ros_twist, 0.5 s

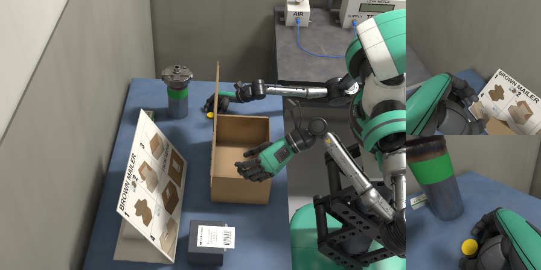R 607 -243 13, 54 46 -70, 64 -76 0, 29, tips 17 17 125, 15 78 125, 6 44 74, -10 40 66, -21 39 60. L 488 319 372, 70 -33 -63, -42 -91 0, 31, tips 15 -24 124, 21 -70 125, 4 -70 126, -12 -71 122, -27 -73 109. Base. Camera 536 1269 1433, 5 -70 -71, -100 -7 1

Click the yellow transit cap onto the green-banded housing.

right_twist: {linear: {x: 0.000, y: 0.000, z: -0.004}, angular: {x: 0.00, y: 0.00, z: 0.00}}
right_gripper: {position: 0.014}
right_thumb: {thumb_x: 0.001, thumb_y: 0.026, thumb_z: -0.004}
right_index: {index_x: 0.002, index_y: -0.023, index_z: -0.003}
right_middle: {middle_x: 0.000, middle_y: 0.000, middle_z: -0.007}
right_ring: {ring_x: 0.000, ring_y: -0.001, ring_z: -0.006}
right_little: {little_x: 0.001, little_y: 0.000, little_z: -0.006}
left_twist: {linear: {x: 0.000, y: 0.000, z: 0.000}, angular: {x: 0.00, y: 0.00, z: 0.00}}
left_gripper: {position: 0.031}
left_thumb: {thumb_x: 0.000, thumb_y: 0.000, thumb_z: 0.000}
left_index: {index_x: 0.000, index_y: 0.000, index_z: 0.000}
left_middle: {middle_x: 0.000, middle_y: 0.000, middle_z: 0.000}
left_ring: {ring_x: 0.000, ring_y: 0.000, ring_z: 0.000}
left_little: {little_x: 0.000, little_y: 0.000, little_z: 0.000}
cmd_vel: {linear: {x: 0.000, y: 0.000}, angular: {z: 0.000}}
